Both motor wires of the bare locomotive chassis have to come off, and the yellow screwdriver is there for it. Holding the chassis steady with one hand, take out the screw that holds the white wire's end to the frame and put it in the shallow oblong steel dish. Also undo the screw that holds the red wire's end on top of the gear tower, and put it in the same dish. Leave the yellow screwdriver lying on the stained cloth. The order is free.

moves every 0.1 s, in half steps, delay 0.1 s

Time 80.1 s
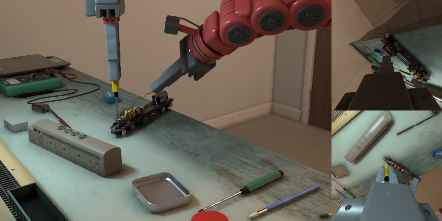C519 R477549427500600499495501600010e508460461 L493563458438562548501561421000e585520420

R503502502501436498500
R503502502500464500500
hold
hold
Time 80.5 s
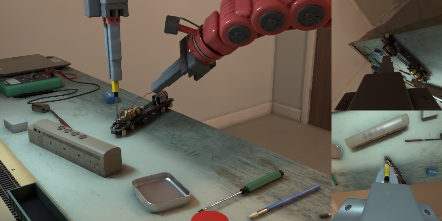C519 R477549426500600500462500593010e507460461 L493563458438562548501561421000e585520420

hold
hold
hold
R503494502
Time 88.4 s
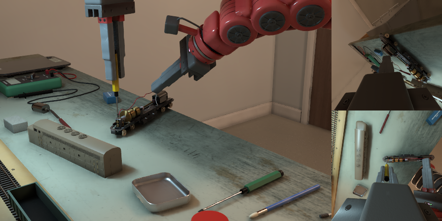C519 R477548427500600500560500580010e508461462 L493563458438562548501561421000e585520420

R502502501500472500500
R502502501500442500500
R502502501500418500500
R502502501502410501500
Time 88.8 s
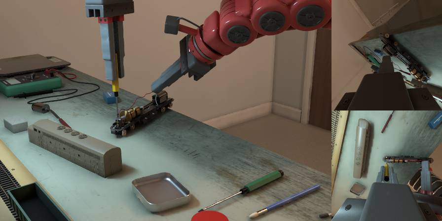C519 R477548427500600500550500586010e507461462 L493563458438562548501561421000e585520420

R503502502502408501500
R503502502500412500500
R503502502500434500500
hold
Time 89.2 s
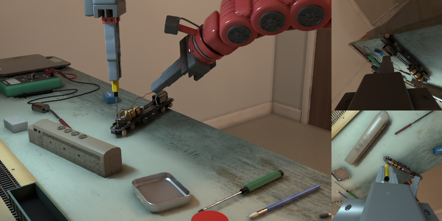C519 R477548427500600500503500600010e507460461 L493563458438562548501561421000e585520420

hold
hold
hold
hold
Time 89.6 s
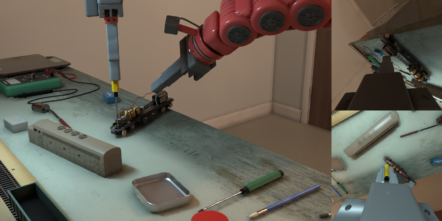C519 R477549427500600499486501599010e507460461 L493563458438562548501561421000e585520420

R503494502
R503488502
R503486502
R504490501
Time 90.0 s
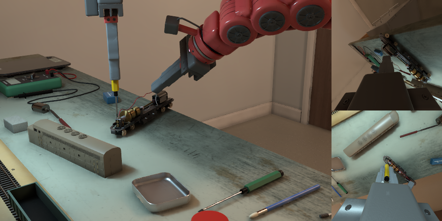C519 R477548427500600500486500599010e507459461 L493563458438562548501561421000e585520420

hold
hold
hold
R502502501
R502504501
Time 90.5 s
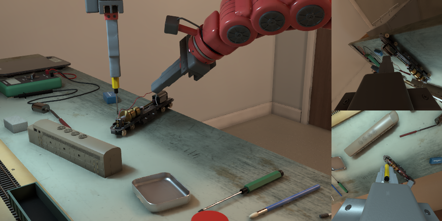C519 R477547427500600500486500599010e507459462 L493563458438562548501561421000e585520420

R503504500500504500500
R503502500500506500500
R503502500500506500500
hold
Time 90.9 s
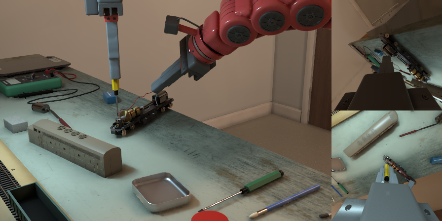C519 R477548427500600500488500599010e507459461 L493563458438562548501561421000e585520420

hold
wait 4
R503500500
hold
R503502500
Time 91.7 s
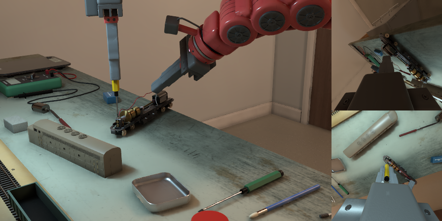C519 R477548427500600500489500599010e507459461 L493563458438562548501561421000e585520420

hold
R503502502
hold
hold
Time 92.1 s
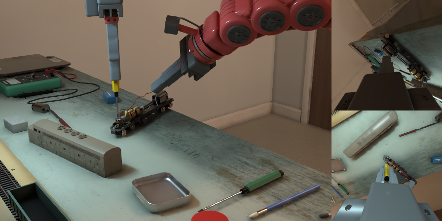C519 R477548427500600500489500599010e507460461 L493563458438562548501561421000e585520420

hold
R502502501500476500500
R503502500500452500500
R503502500500434500500
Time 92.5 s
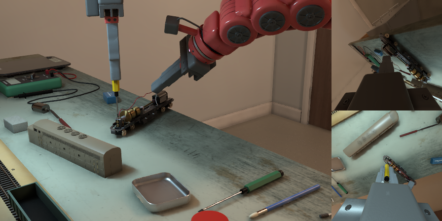C519 R477548427500600499483501599010e507459462 L493563458438562548501561421000e585520420

R503502500502426501500
R502502501502424501500
R502502501500422500500
R502502501501422498500
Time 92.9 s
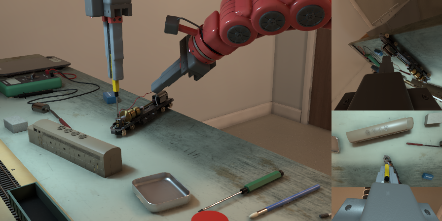C519 R477548427500600500446500584010e507459461 L493563458438562548501561421000e585520420

R502502501501426498500
R503502500500446500500
hold
R503502502500488500500
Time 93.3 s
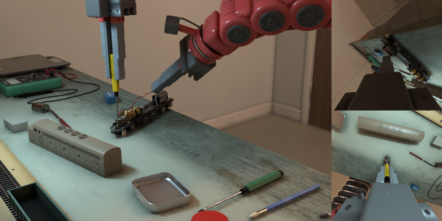C519 R477548427500600500419500559010e507459461 L493563458438562548501561421000e585520420

hold
hold
hold
R503502500500476500500
R503502500500450500500
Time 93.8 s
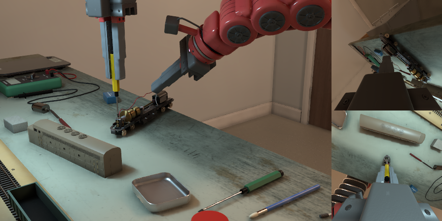C519 R477548427500600500418500557010e507459461 L493563458438562548501561421000e585520420

R503502500500432500500
R502502501500424500500
R502502501500424500500
R502502501500422500500
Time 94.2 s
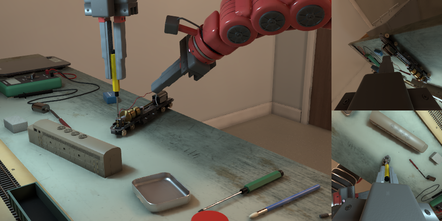C519 R477548427500600500404500529010e507459461 L493563458438562548501561421000e585520420

R502502501502422501500
R502502501502426501500
R502502501502446501500
hold
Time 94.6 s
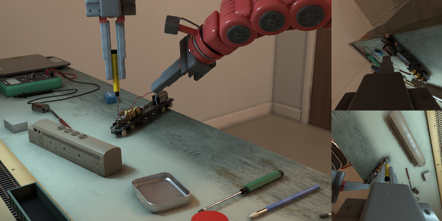C519 R477548427500600500401500487010e507459461 L493563458438562548501561421000e585520420

hold
R502502501500496500500
hold
hold
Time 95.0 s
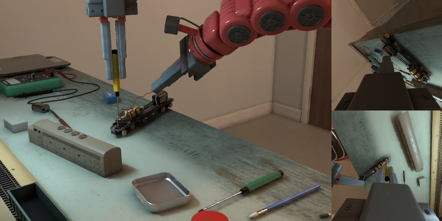C519 R477548427500600500403500474010e507459461 L493563458438562548501561421000e585520420

R500502500500496500500
R500502500500476500500
R500502500500452500500
R503502500502434501500
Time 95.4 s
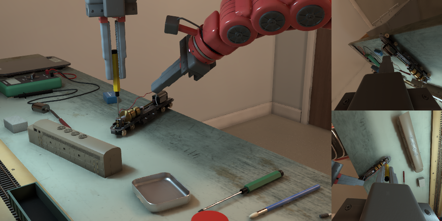C519 R477548427500600500404500471010e507459461 L493563458438562548501561421000e585520420

R502502501500426500500
R502502501500424500500
R502502501500422500500
R502502501499422502500
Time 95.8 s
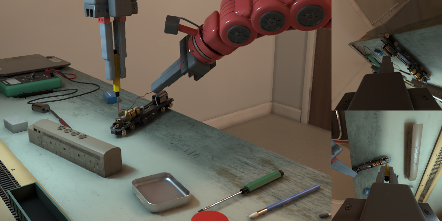C519 R477548427500600500422500437010e507459461 L493563458438562548501561421000e585520420

R502502501499426502500
R500502500500446500500
hold
hold
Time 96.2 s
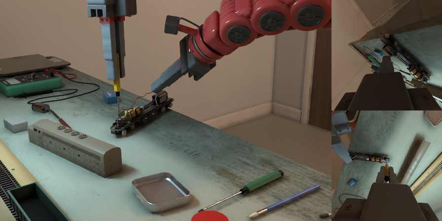C519 R477548427500600500453500412010e507459461 L493563458438562548501561421000e585520420

hold
hold
hold
R502494501
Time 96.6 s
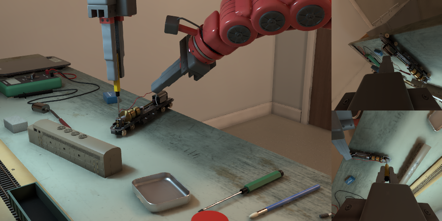C519 R477548427500600501457501409010e507459461 L493563458438562548501561421000e585520420

R502488501
hold
R502490501
hold
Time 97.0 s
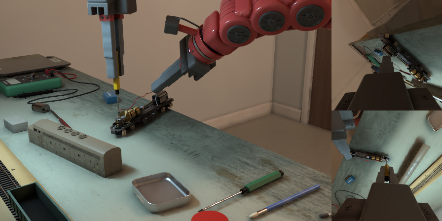C519 R477547427500600500457500409010e507458461 L493563458438562548501561421000e585520420

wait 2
R501500498
R501504498500506500500
R501504498500544500500
R501502498500588500500
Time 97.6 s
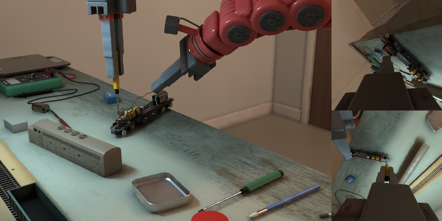C519 R477547427500600500457500410010e507459461 L493563458438562548501561421000e585520420

R503498500499622502500
R502498501500636500500
R502498501500642500500e500508500 Le497498500
R501496498500644500500
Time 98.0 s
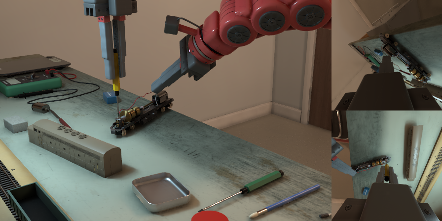C519 R477548427500600500415500447010e507458461 L493563458438562548501561421000e585520420

R501498498500644500500
R503498500500644500500
R502498501500644500500
R502498501500644500500
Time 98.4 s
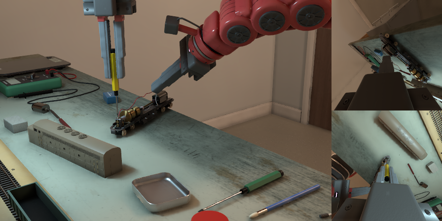C519 R477548427500600500403500524010e507459461 L493563458438562548501561421000e585520420

R502498501500644500500e502516501
R503498500500644500500
R503496500500644500500
R500496500500644500500
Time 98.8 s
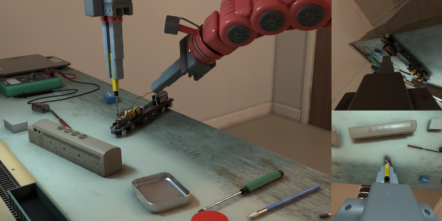C519 R477548427500600500451500587010e508461462 L493563458438562548501561421000e585520420

R503498500500644500500
R503500502500644500500
R502496501500644500500
R500498500500638500500
